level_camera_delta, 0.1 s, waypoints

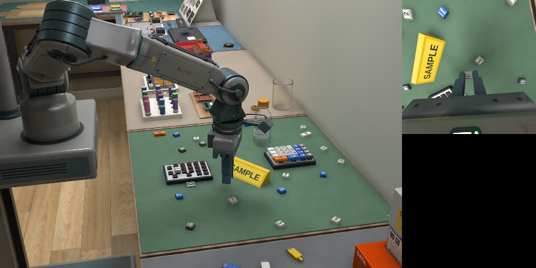R 52 599 994, 0 100 -1, -25 -1 -97, 16. Base. Camera 652, -1 44 90, 100 2 0

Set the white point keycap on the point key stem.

R449500530501482500495 B501500500
